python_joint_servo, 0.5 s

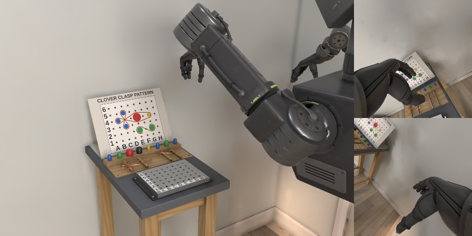R joints -60 78 87 125 85 -81 24, 388 -416 1033, 0 0 -100, 100 0 0, 81, tips 13 -10 103, 18 89 104, 3 90 105, -11 90 102, -24 88 86. L joints 127 6 -116 76 97 -64 67, 595 -38 1075, -1 0 -100, -100 3 1, 48, tips 13 -9 104, 20 -68 106, 5 -71 105, -8 -33 56, -18 -33 50. Torso joints 643. Base. Camera -249 802 1378, 69 -63 -35, -67 -74 1
right.servo_j([-1.048, 1.363, 1.516, 2.189, 1.490, -1.413, 0.415])
right.gripper.move(0.081)
right.move_thumb(0.013, -0.010, 0.103)
right.move_index(0.018, 0.089, 0.104)
right.move_middle(0.003, 0.090, 0.105)
right.move_ring(-0.011, 0.090, 0.102)
right.move_little(-0.024, 0.088, 0.086)
left.servo_j([2.212, 0.097, -2.032, 1.321, 1.699, -1.113, 1.170])
left.gripper.move(0.048)
left.move_thumb(0.013, -0.009, 0.104)
left.move_index(0.020, -0.068, 0.106)
left.move_middle(0.005, -0.071, 0.105)
left.move_ring(-0.008, -0.033, 0.056)
left.move_little(-0.018, -0.033, 0.050)
torso.move(0.643)
base.move(0.000, 0.000, 0.000)

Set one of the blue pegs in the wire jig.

left.servo_j([1.945, 0.072, -2.089, 1.205, 1.505, -0.920, 1.132])
left.gripper.move(0.026)
left.move_thumb(0.013, -0.020, 0.105)
left.move_index(0.020, -0.057, 0.106)
left.move_middle(0.005, -0.058, 0.105)
